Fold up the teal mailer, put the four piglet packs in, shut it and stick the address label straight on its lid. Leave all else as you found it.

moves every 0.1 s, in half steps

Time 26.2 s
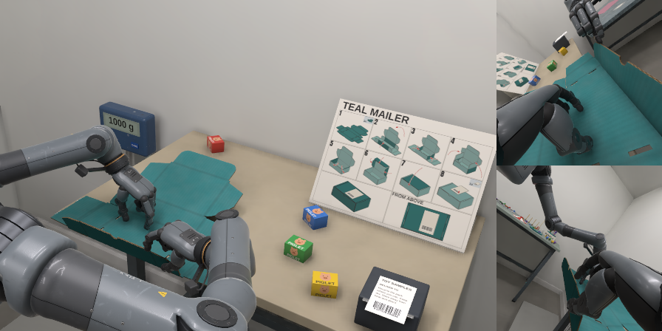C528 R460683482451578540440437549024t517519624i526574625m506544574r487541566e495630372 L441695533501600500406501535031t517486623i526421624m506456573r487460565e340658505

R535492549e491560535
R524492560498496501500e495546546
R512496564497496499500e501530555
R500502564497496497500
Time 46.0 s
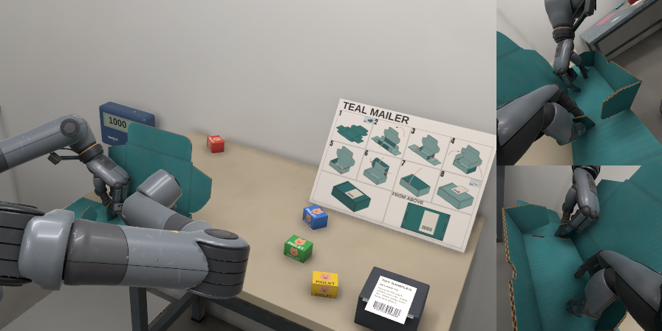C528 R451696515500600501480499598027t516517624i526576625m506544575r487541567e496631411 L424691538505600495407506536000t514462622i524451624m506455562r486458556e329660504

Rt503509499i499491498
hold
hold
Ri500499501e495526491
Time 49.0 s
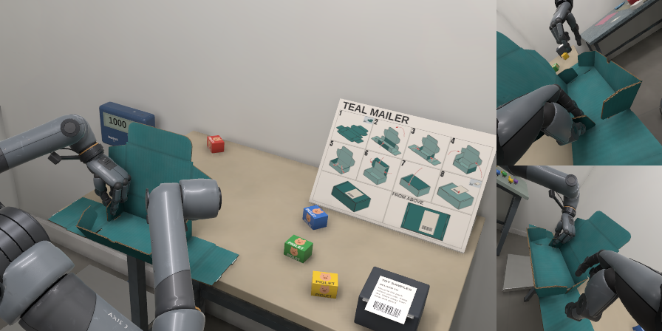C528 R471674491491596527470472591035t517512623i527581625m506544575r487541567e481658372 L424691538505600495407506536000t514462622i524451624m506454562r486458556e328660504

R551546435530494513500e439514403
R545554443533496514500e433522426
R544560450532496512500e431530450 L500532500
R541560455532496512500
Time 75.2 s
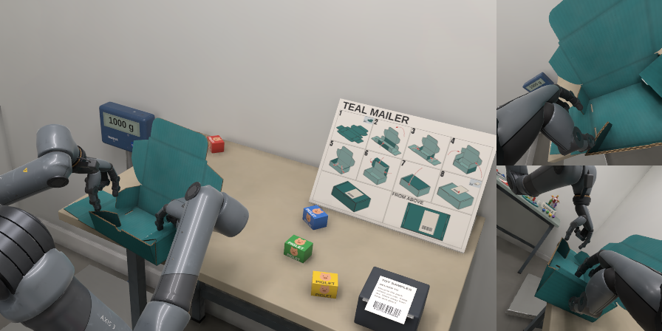C528 R463688508472591530436459565022t515523623i526577625m506544567r487541562e465676400 L420680532510599499467503406033t521486624i527417625m506456574r487460566e328674489

L499524503501498502500t495515498
L498522501
Rr500500499 Lt495501500
Rt501504499 L499516503t495498500
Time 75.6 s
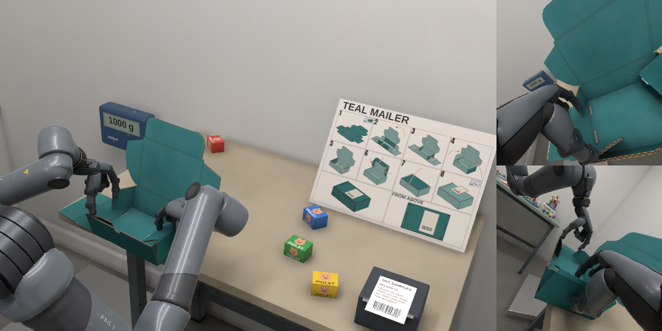C528 R463688508471591530436459565022t515523623i526577625m506544567r487541562e465676400 L420681532509600498468502405051t519504623i527416625m506456575r487460566e329674489

Lt495496500
Lt495494500
Lt494492500
Rt500503500 Lt494491500
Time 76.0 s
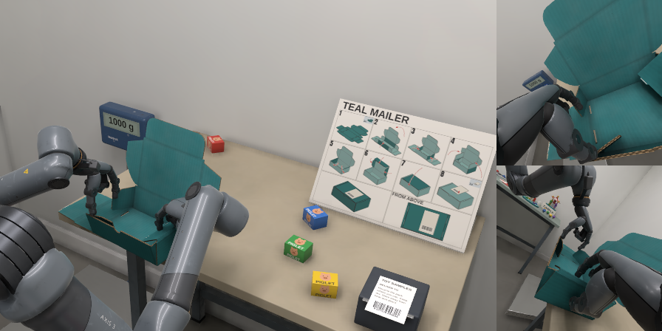C528 R463688508471591530436459565021t515523623i526577625m506545567r487541561e465675400 L420681532509600498468501405048t518501623i527416625m506456575r487460566e329674489

Lt494490500
Lt495489500
Lt495487500
Lt495486500
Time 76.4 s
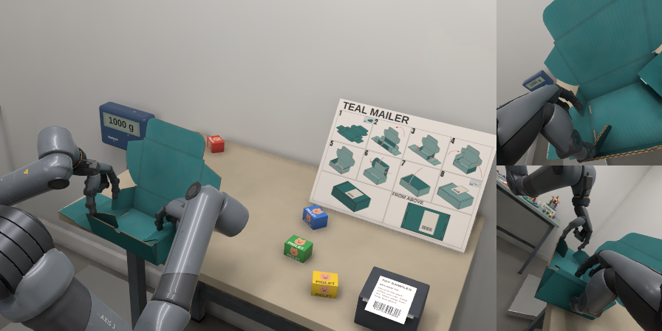C528 R463688508471591529436459565022t515523623i526577625m506545567r487541561e465675400 L420681532509600498468501405044t516497623i527416625m506456575r487460566e329674489

Ri500493499 Lt496487500
Ri500493499 Lt497488500
Ri500493499m500499501 Lt500491500
Rt500504499i500493499 Lt501496500
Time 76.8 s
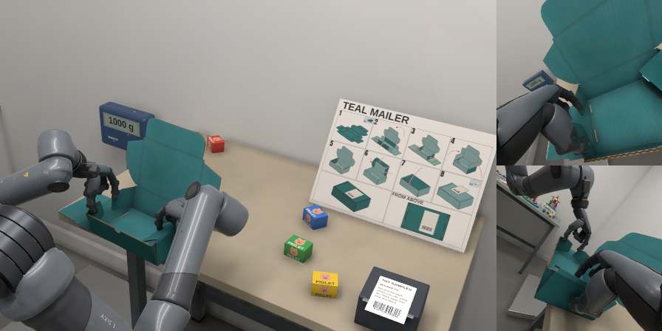C528 R463688508471591529436459565022t515523623i526577625m506544567r487541561e465676400 L419683532509600499468502405032t513484623i527416625m506456575r487460566e328674488

Rr500500499 L503502501t503504501
L503494501t503500501i499505500
Rm500500502 L503472503t503497500i499511500
Rr500500501 L504456505500508500500t502491500i499512500
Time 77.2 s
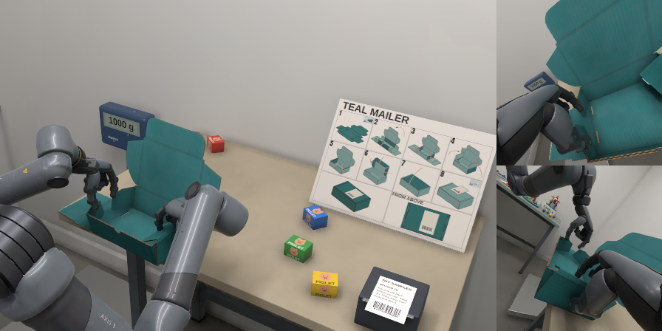C528 R463688508471591529436459565022t514522623i526576625m506544566r487541560e465676400 L420679532509600499467503406026t516483623i526424625m506456575r487460566e329674489

L508460510503524501500t501496500i499507500
Rm500500503 L508474516506540500500t500497500i499504500
L509490520508554499500t500498500i500503500e462478524
L510500522508564499500t500495499i499506499e458476524
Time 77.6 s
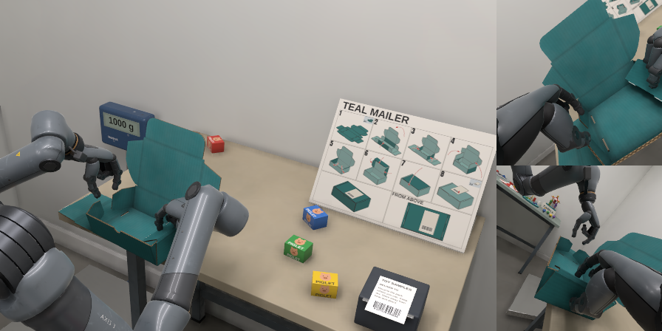C528 R463688508471591529436459565022t514523623i526577625m506545566r487541561e465676400 L421674535509600502443506418019t517478623i526430625m506456575r487460566e325670494

Rm500499503 L510502522508566499500t500501500i500500501
L512504521510566498500t500496499i499504499
L513504523510566498500t501486497i499513496m500500497r500500498
L511506524508566499500t500500501i500499500m500500501r500500501
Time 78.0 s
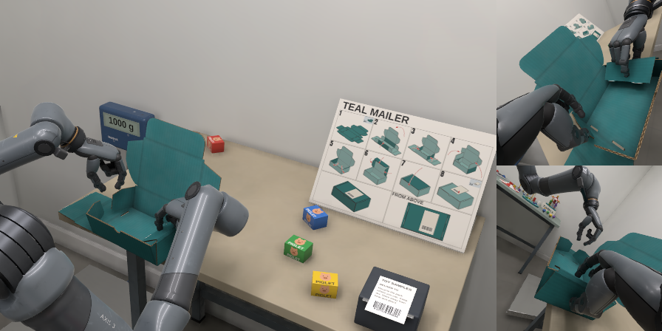C528 R463688508471591529436459565021t514523623i526577625m506544567r487541561e465675400 L423674540510599505408511462005t517469622i525440622m506456573r487460566e319664499

L511504524508566499500m500500501r500500501
L511504524508566499500
L511504524508566499500t500503500
L510504522509566501500
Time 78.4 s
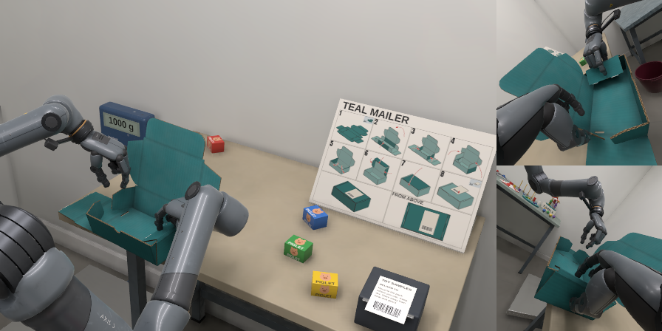C528 R463688508471591529436459565021t514523623i526577625m506544567r487541561e465675400 L426674544513599507401512511016t517476624i526431625m506456575r487460567e320656506

L510504522511566500500
L511512519508558499500
L507534514504538499500
L505552507502518499500
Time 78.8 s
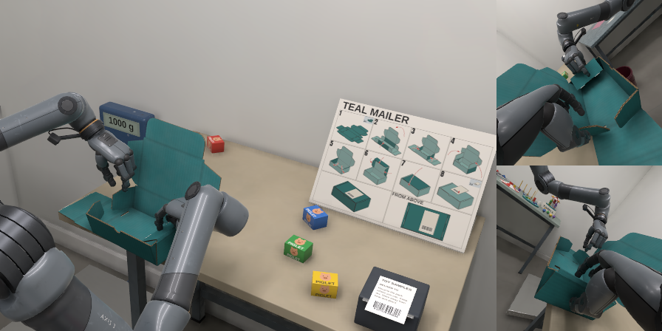C528 R463688508471591529436459565021t514523623i526577625m506544567r487541561e465675400 L427677547516599507411511544016t517476623i526431625m506456575r487460567e327651511

L501560504
L501550504t500495500i500504500
L503528501i500505500
Lt500495500
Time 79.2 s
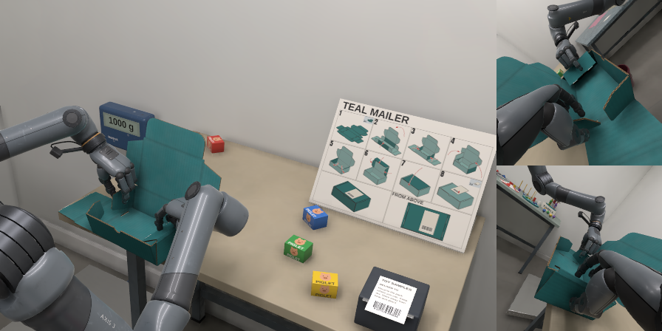C528 R463688508471591529436459565021t514523623i526577625m506544567r487541561e465675400 L427687547516598507412511547010t517472623i525435625m506456575r487460567e328654509

L504502501t500496500i500505500
L504502501t500497500i500505500
Lt500497500i500505500
L503502501t500496500i500505500
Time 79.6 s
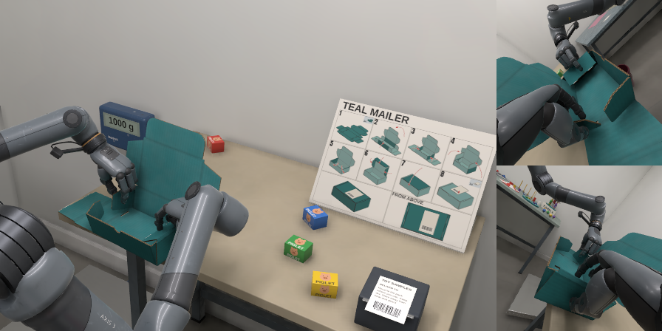C528 R463688508471591529436459565021t514523623i526577625m506544567r487541561e465675400 L428687547516598507412511546004t517469623i525440625m506456575r487460567e328654509

L502504499t500496500i500505500
Lt500496500i500505500
L503502501t500496500i500506500
Lt500496500i500506500
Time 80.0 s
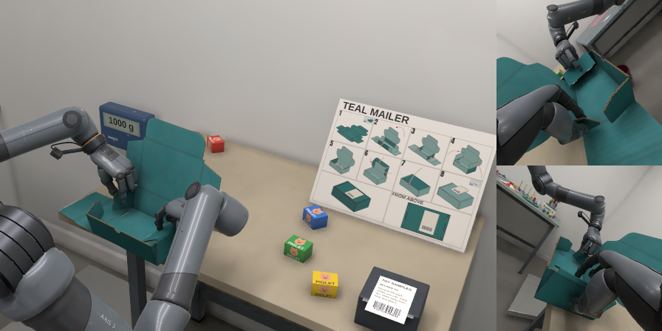C528 R463688508471591529436459565021t514523623i526577625m506544567r487541561e465675400 L428687546516598507412511546000t517464624i524446625m506456575r487460567e328654509

L504502501t500496500
Lt500497499i499505498
Lt502482493i498518491m500500498r500500498
L502504499499500503500t505468484i498530482m500500497r500500497
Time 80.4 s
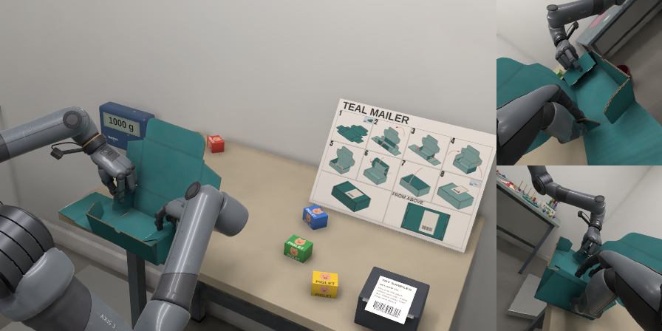C528 R463688508471591529436459565021t514523623i526577625m506544567r487541561e465675400 L428687546516599507412510546000t516463623i524451624m506456574r487460566e328654509

L497506492497496503500t506462479i497534476m500500497
L495506485493492505500m500500497r500500497
L493508481492492507500t508463480m500500497r500500497
L495510481492492507500i497534477m500500497r500500497
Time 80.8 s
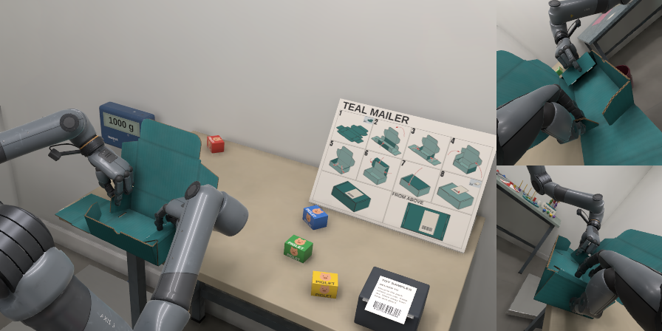C528 R463688508471591529436459565022t514522623i526576625m506544567r487541561e465675400 L426687544512599504409509541000t514461623i524451624m506456570r487460562e326655508

L496512478494492506500i497534476m500500497r500500497
L497512480492494507500
Rt503505500 L498514484490496508500t509464480m500500497r500499497
L500518489490498508500
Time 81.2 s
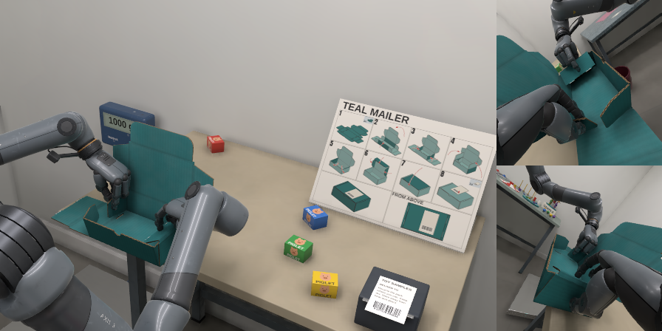C528 R463688508472591529436459565022t514522623i526576625m506544567r487541561e465675400 L425689541507600500407507535000t514461622i524451624m506456566r487459559e325656507

L502522493489500506500t510464480m500500497r500499498
L503522497488500507500
L503526497488500507500
L503530497489502506500m500499499r500499499
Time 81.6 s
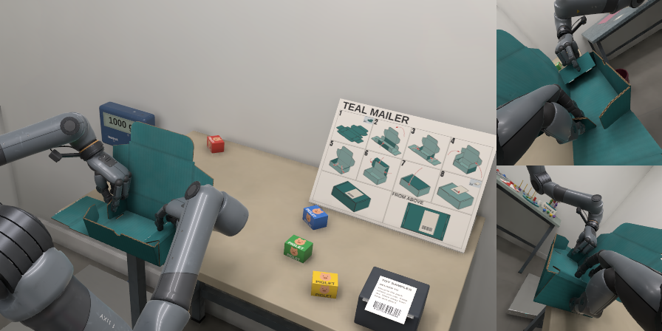C528 R463688508472591529436459565022t514522623i526576625m506544567r487541561e465675400 L425690540505600495406506533000t513461622i524451624m506456564r487458557e326655508

L503530497492502507500t508465481i497535475
Rm500500502
L502528499493502505500
hold
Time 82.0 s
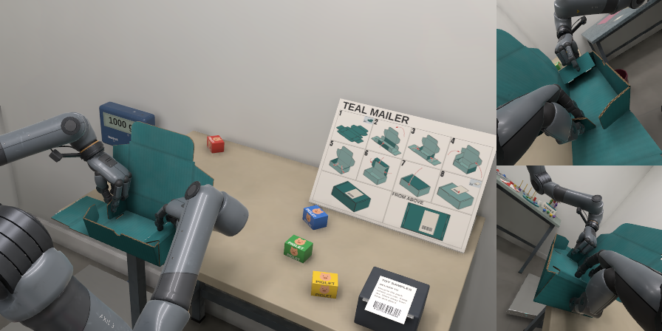C528 R463688508472591529436459565022t514522623i526576625m506544567r487541561e465675400 L425690540505600494406506534000t512461622i524451624m506455563r486458556e327655508

hold
R501512504499502503500m500500501
R501506504501502504500
R503502503504502505500m500499502
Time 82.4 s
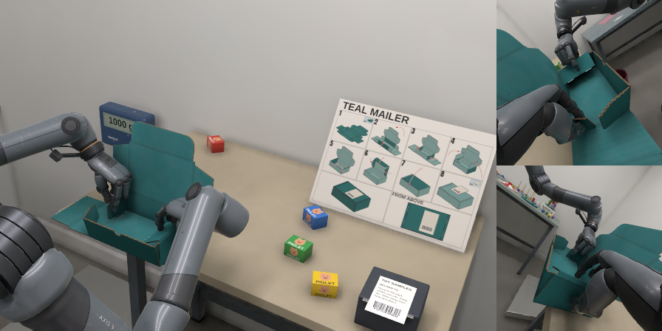C528 R463687508471591531437457565022t514522623i526575625m506544568r487541561e465676400 L425690540504600494406506534000t512461622i524451624m506455563r486458556e327655508

R505498502505502507500
R507498502505500507500i500496500m500500502r500500501
R509498501504500505500t501506499m500500501
R509498501496504499500t500501500i500499500m500500499
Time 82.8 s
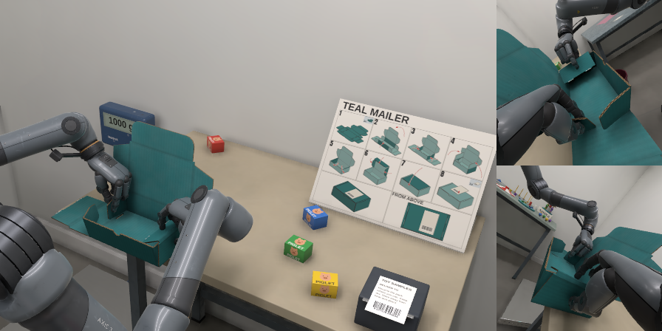C528 R464686507467588534439453564018t516524623i526574625m506544570r487541562e464676399 L425690540504600494406506534000t512461622i524451624m506455563r486458556e327655508

R506498500485508493500t499499500i500501500m500500499r500500499
R506500498479510488500t499497500r500500499
R506502498478514491500t499499500i500499500
R504502499476518494500t500498500i500499499
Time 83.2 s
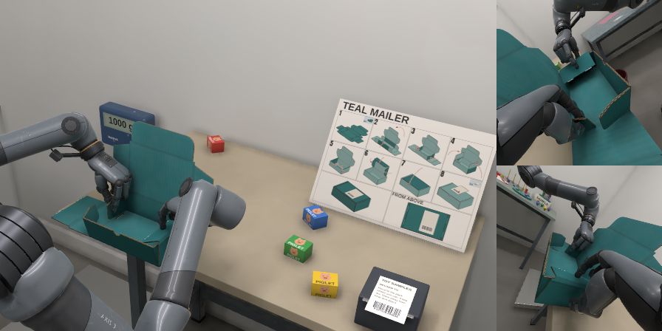C528 R465685506475594524441466574022t515522623i526577625m506544569r487541561e466675399 L425690540504600494406506534000t512461622i524451624m506455563r486458556e327655508

R503500497480520497500t500496500i500501499
R504502494482522498500t501490500i501505500m500500502r500500502
R504504492483524500500t501494500i500502500m500500503r500499503
R500504494484524504500t501491500i501506500m500500504r500499503
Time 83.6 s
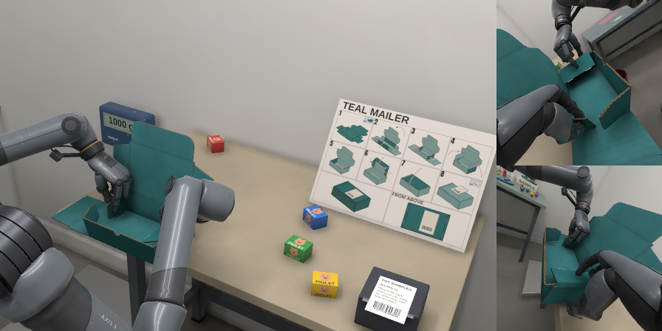C528 R465685503480597513457480588032t516515623i527583625m506544571r487541563e467675397 L425690540504600494406506534000t512461622i524451624m506455563r486458556e327655508

R498504494487524505500t501496500i500503500m500500503r500499503
R498504494489526506500t501493500i501507500m500500503
R498504494492526507500t501497500i501504500r500500502
R497506492493526505500t500494500i500507500
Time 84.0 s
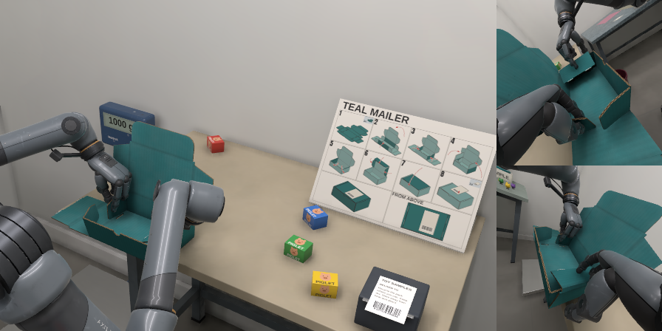C528 R464685501478597510473484595042t517509623i527589625m506544574r487540566e464676395 L425690540504600494406506534000t512461622i524451624m506455563r486458556e327655508

R495506493495526504500t500496500
R495504493497526503500t500494500i500506500
R494506494498526505500i500505500
R494506494498526505500t500495500i500505500
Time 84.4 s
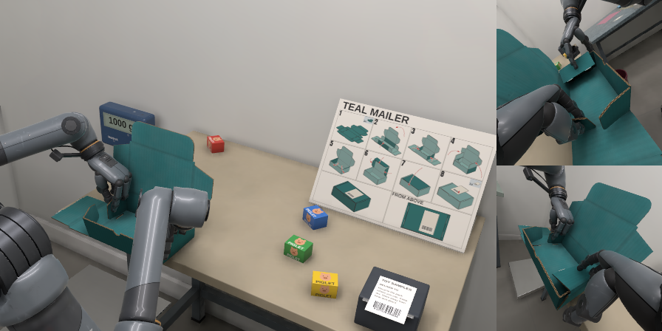C528 R462685498477596513496486599052t517502623i528598624m506544575r487540567e459679390 L425690540504600494406506534000t512461622i524451624m506455563r486458556e327655508

R492506496499526504500e466516487
R490506497499528504500i500500501
R489506500499530504500t501500500i499497500
R491506503501528502500t500501500i499494500
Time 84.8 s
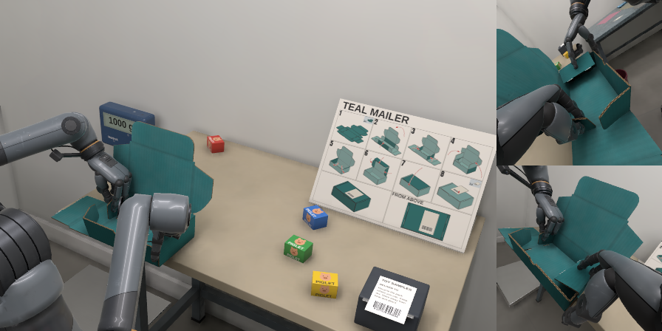C528 R460685497477596517515486598056t517500623i528600625m506544575r487540567e452682387 L425690540504600494406506534000t512461622i524451624m506455563r486458556e327655508

R491506505500526500500t500502500
R492504507498526501500i499493501
R494504506498522501500t500504500
R498504505500512500500t500511501i499488502m500500498r500500498
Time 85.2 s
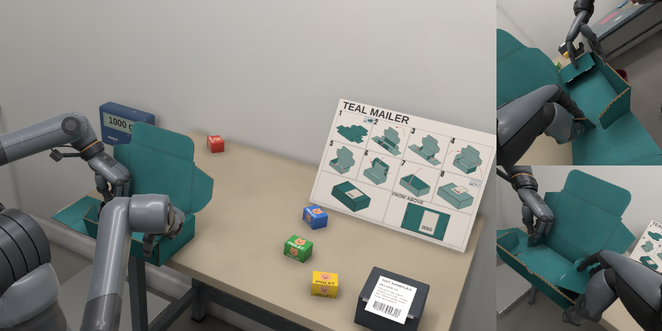C528 R457685498480596521534486593051t517502623i528595625m506544575r487540567e445684387 L425690540504600494406506534000t512461622i524451624m506455563r486458556e327655508

Rt501517500i499482501m500500497r500500497
Rt500497500i500498500m500500501r500500501
Rt500491499i500503499r500500502
Rt500492499i500503498
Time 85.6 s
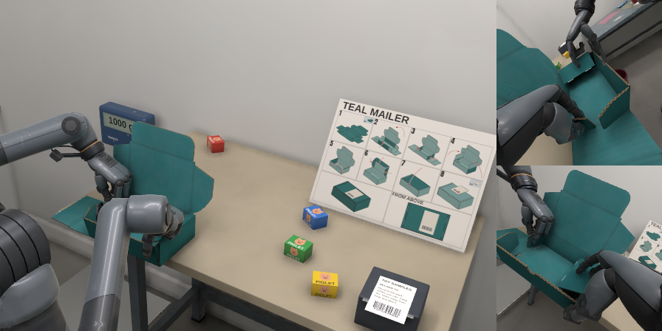C528 R457685498481596522535486593046t517504624i527589625m506544575r487540567e445685387 L425690540504600494406506534000t512461622i524452624m506455563r486458556e327655508

R505506509498502501500t500498500
R506506511t500503500i500499500
R506506511500500500500i500496501
R506506511502500499500t500508500i499492501m500500498r500500498
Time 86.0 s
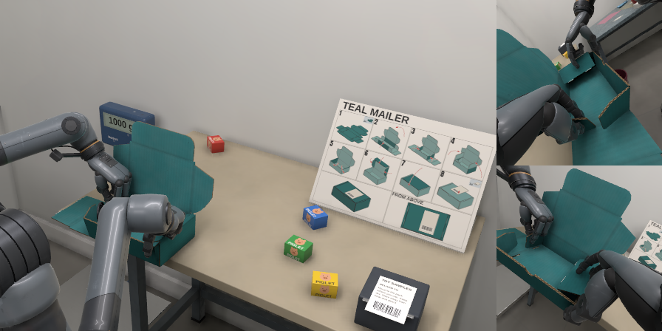C528 R457685499481596522535485592045t517505623i527588625m506544575r487540567e445685388 L425690540504600494406506534000t512461622i524452624m506455563r486458556e327655508

R506508511504500499500t500511500i499487500m500500497r500500497
R506508511t501517500i499484499m500500497
R505508509502500499500m500500497r500500497
R503510508t502516498i499486497m500500497r500500497
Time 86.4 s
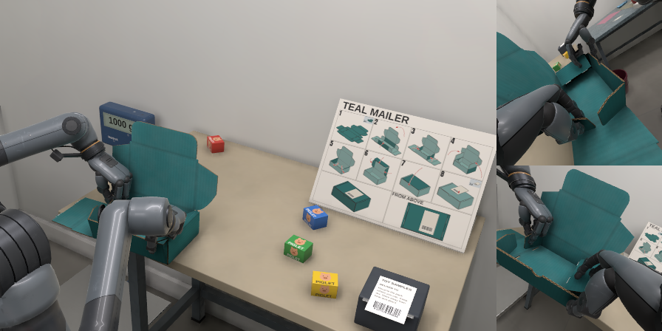C528 R458686500482595525535482592024t517517624i526573624m506544571r487540563e444685387 L425690540504600494406506534000t512461622i524452624m506455563r486457556e327655508

R500512506i500491498m500500497r500500497
R500514506t501507499i500495500
R500516506498500501500t500502500i500501501m500499500r500500501
R498522507t500497501i501507502m500500504r500500502
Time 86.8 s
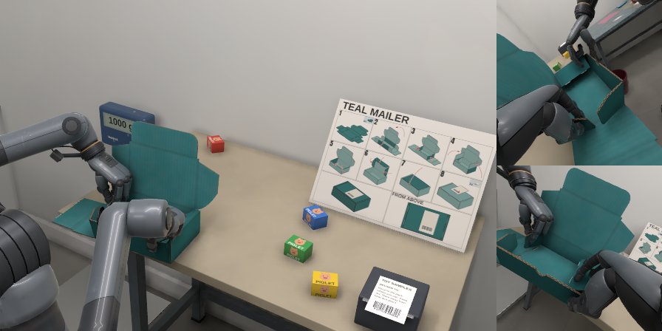C528 R458687501483595526535482592017t517521623i525567624m506543569r487540561e444685387 L425690540504600494406506534000t511461622i524452624m506455563r486457556e327655508

R498526507t500493500i501511501m500500506r500500504
R500530506t500493500i501512501r500500505
R500532506i501509500r500500505 L500526500
R498532507t500498500i501506500r500501505
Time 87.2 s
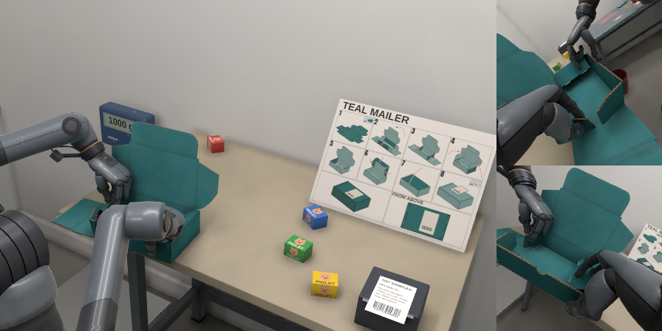C528 R458688501484595527536480591030t517515623i526578625m506544573r487539564e443685386 L425690540504600495406506534000t511461622i524452624m506455563r486457556e327655508

Rr500501504
Ri500501501m500500503
Ri500498500r500501504 L500526500
Ri500497500r500502504
Ri500497500m500500504r500502505
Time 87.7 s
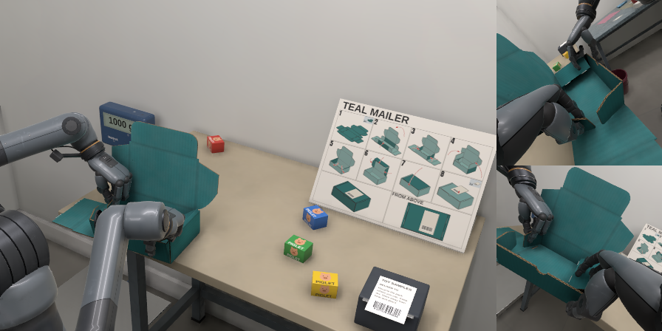C528 R458688501485595527536480591032t517514623i527580625m506544573r487539565e443685386 L425690540504600495406506534000t511461622i524452624m506455563r486457556e327655508

Ri500497500
Rt500502500m500500503r500502504
Rt500508500i499492500m500500502r500501502
Rt500512500i499488500 L500526500
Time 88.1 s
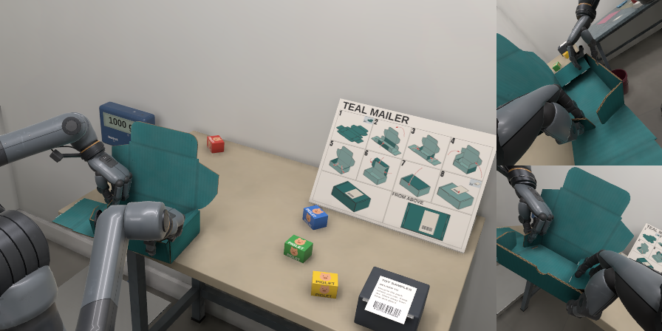C528 R458688501485595527536480591026t517518623i526577625m506544573r487540565e443685386 L425690540504600495406506534000t511461622i524452624m506455563r486457556e327655508

Rt500511500i499488500
Rt500509500i499486499
R498532507t500502499i499493498r500501502
Rt501512497i499485495m500500499r500501499 L500526500
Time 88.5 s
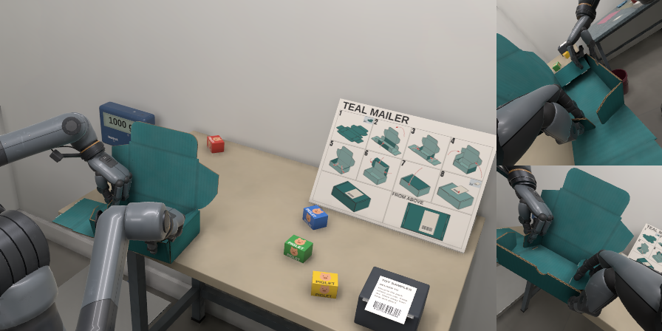C528 R458688501484595527536480591018t517522624i526571625m506544573r487540565e443685386 L425690540504600495406506534000t511461622i524452624m506455563r486457556e327655508

Rt502521494i498477492m500500497r500501498
R500532506t502524493i498477492r500500497 L502526499
Rt502526493i498480493m500500497r500500497
Rt503526492i499483493m500500497r500500497
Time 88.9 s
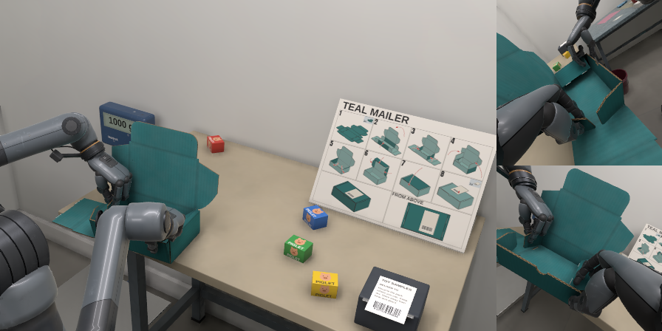C528 R458688501484595527535480591011t517524623i525558622m506544570r487541563e443685386 L425690540504600495406506534000t511461622i524452624m506455563r486457556e327655508

Ri499485494m500500497r500500497
Rm500500497r500500497
hold
Ri499488495m500500497r500500497
hold
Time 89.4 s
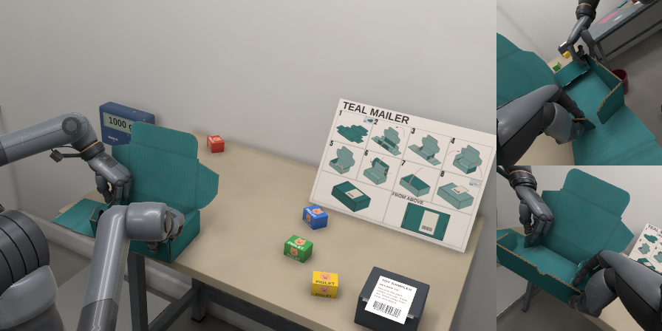C528 R458688501483595527535480591010t517524623i524557621m506544565r487543562e443685386 L425690540504600495406506534000t511461622i524452624m506455563r486457556e327655508

Rt504531489i499483492m500501498r500500497
R500530506t504537485i498478488r500500497
R500526506t504538484i498477487r500500497
R501524508t505538484i499481489r500500497
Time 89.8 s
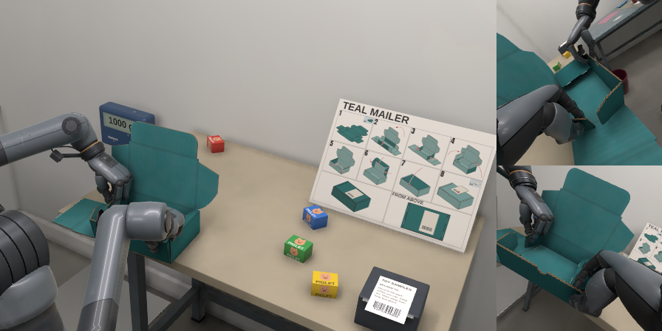C528 R458688500483595526535481592000t517531622i523544616m506545564r486544561e443685386 L425690540504600494406506534000t511461622i524452624m506455563r486457556e327655508

R501522508t505540483r500500497
R498516507i499486493r500500498
R498514507
Rt504532486i499486493
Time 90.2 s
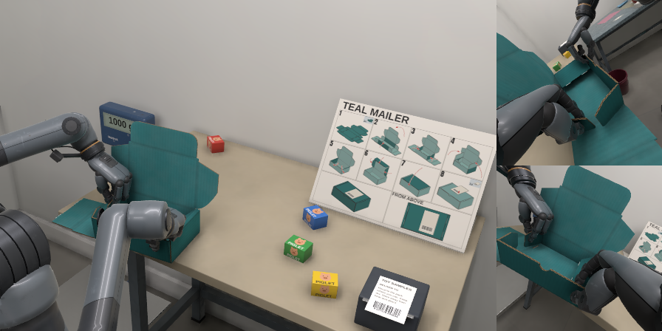C528 R458688500483595525536482592000t517532622i523545617m506545564r486544560e444685386 L425690540504600494406506534000t511461622i524452624m506455563r486457556e327655508

Rt503528489i499490495
Rt503524491i500494497
Rt503520494i500496499
Rt502517495i500499500
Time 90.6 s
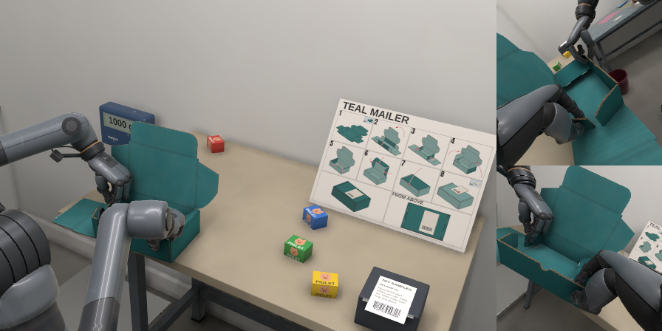C528 R458688500482595525536483592000t517531622i524546618m506545564r486544560e444685387 L425690540504600494406506534000t511461622i524452624m506455563r486457556e327655508

Rt502515496i500499500r500499498
Rt501511497i500501501
Rt501509497
Rt501509498
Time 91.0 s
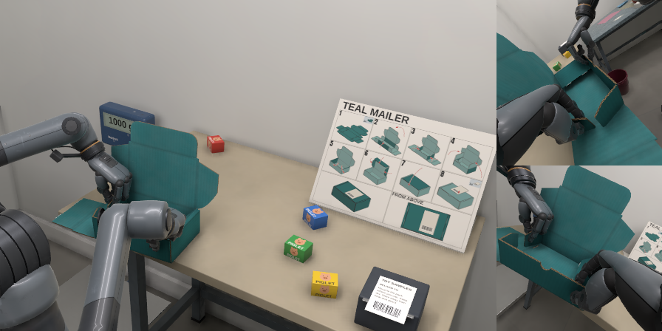C528 R458688500483595525535482592000t517532623i524548620m506545564r486544559e444685386 L425690540504600494406506534000t511461622i524452624m506455563r486457556e327655508

Rt501508498i500499499
Rt501510498i500497499
Rt500504499i500499500r500500499
R498516507t500500499i500500501r500500501
R496520508i500501500r500500501
R496524508r500500501
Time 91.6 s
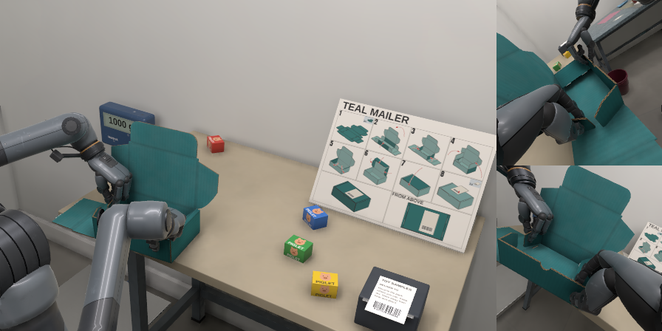C528 R458688501483595526536481592000t517530622i524549620m506545564r486544559e444685386 L425690540504600494406506534000t511461622i524452624m506455563r486457556e327655508

R494528506t500501500r500501500
R494532506r500501500
R493536509i501511505m500499511r500496507 L500526500
R493540509t500505499i500507503m500499510r501496506
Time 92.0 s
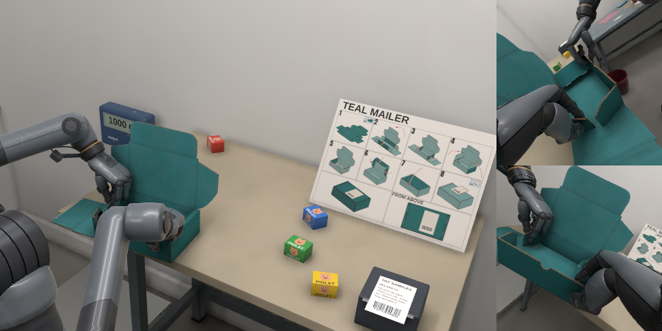C528 R458688501485595527536480591001t517530623i524551621m506544566r487543560e443685386 L425690540504600495406506534000t511461622i524452624m506455563r486457556e327655508

R493542509t501509498i500500501m500500504r500498502
R493542511t500500501i501506501r500501500
R493542511m500500503r500500503
Ri501508502m500500504r500500503
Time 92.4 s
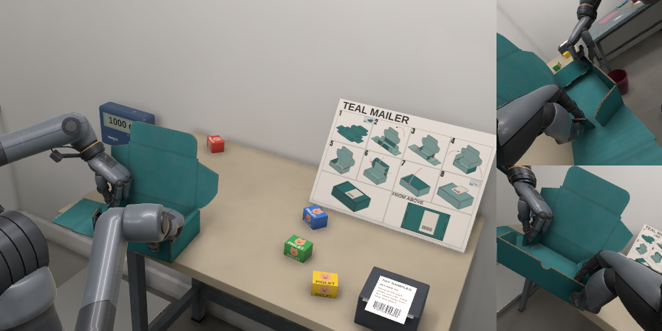C528 R458688500486595528536479591006t517530624i525561624m506544569r487540563e442685385 L425690540504600495406506534000t511461622i524452624m506455563r486457556e327655508

Ri500502501m500500505r500500504
Rt500501500m500501506r500500505
Rt500502500m500501507r500500505
R495534510m500501507r500501506
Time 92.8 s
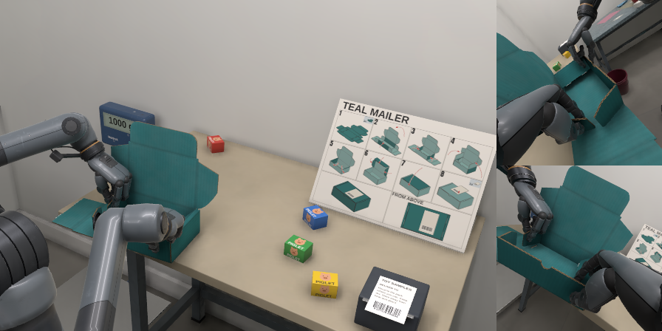C528 R458688500486595528537479591006t517530624i525562625m506544570r487539564e442685385 L425690540504600495406506534000t511461622i524452624m506455563r486457556e327655508

R497526510m500501508
R501516508494496506500m500501509r500502506
R503508508495498504500t499500500i500501500m500501509r500502506
R506502504494500502500t500494500i501507500m500502510r500502505 L502526499
